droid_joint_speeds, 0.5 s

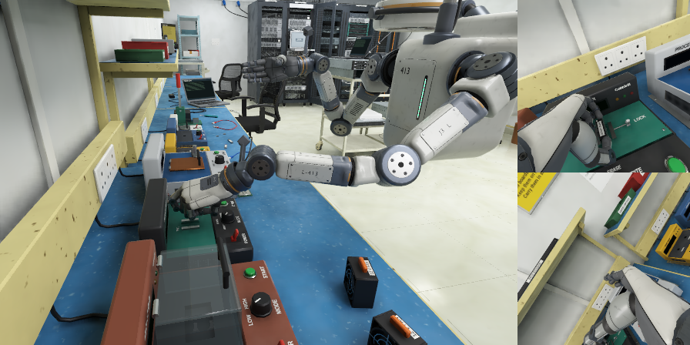R joints 2 36 31 143 -132 65 -74, 436 -246 377, 71 71 -1, 70 -70 -15, 96, tips 15 -12 123, 21 106 124, 4 106 125, -13 107 122, -28 104 102. L joints 49 7 -29 51 28 -40 22, 668 54 63, 22 -35 -91, -97 -1 -23, 22, tips 17 -21 107, 17 -72 107, 6 -45 63, -10 -42 56, -22 -42 51. Torso joints 575. Camera 672 702 428, -22 -90 -38, -97 23 2

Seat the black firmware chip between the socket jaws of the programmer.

[0.00, 0.00, 0.00, 0.00, 0.00, 0.00, 0.00, 0.00, 0.000, 0.000, 0.000, 0.000, 0.000, 0.000, 0.000, 0.000, 0.000, 0.000, 0.000, 0.000, 0.000, 0.000, 0.000, 0.01, -0.04, 0.00, -0.13, 0.01, 0.08, -0.03, 0.93, 0.000, 0.000, 0.000, 0.000, 0.000, 0.000, 0.000, 0.000, 0.000, 0.000, 0.000, 0.000, 0.000, 0.000, 0.000, 0.000]
